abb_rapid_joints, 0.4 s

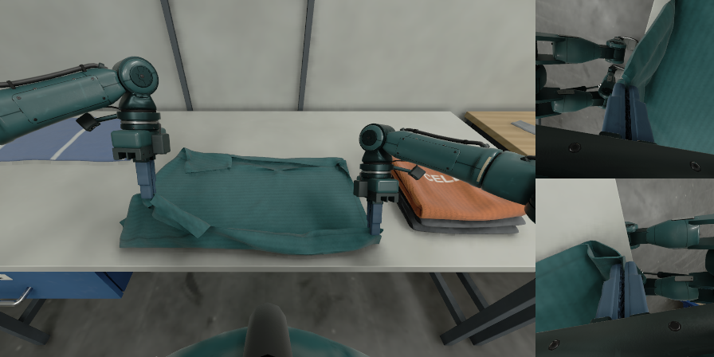R joints 78 35 -93 68 105 -107 -56, 440 -246 885, -59 0 -81, -81 -1 59, 3. L joints 93 41 -91 83 109 -111 -44, 440 236 1008, -45 2 -89, 90 1 -45, 2. Torso joints 401. Base. Head 0 42. Camera 113 0 1336, 74 0 -67, 0 -100 0
T_ROB_R: MoveAbsJ [78.3,35.4,-93.3,68.4,104.8,-107.4,-55.8], vmax, fine, tool0;
T_ROB_R: g_MoveTo 2.6;
T_ROB_L: MoveAbsJ [92.7,40.9,-90.9,83.0,109.4,-111.4,-44.5], vmax, fine, tool0;
T_ROB_L: g_MoveTo 2.3;
Set_torso [401.1];
Set_base [0.0,0.0,0.0];
Set_head [0.0,41.9];

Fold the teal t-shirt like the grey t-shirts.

T_ROB_R: MoveAbsJ [77.8,37.7,-92.9,73.4,105.2,-106.8,-53.0], vmax, fine, tool0;
T_ROB_R: g_MoveTo 0.6;
T_ROB_L: MoveAbsJ [92.5,43.2,-90.5,87.1,110.1,-111.1,-42.4], vmax, fine, tool0;
T_ROB_L: g_MoveTo 0.4;
Set_base [13.3,-1.3,0.0];
Set_head [0.0,41.8];
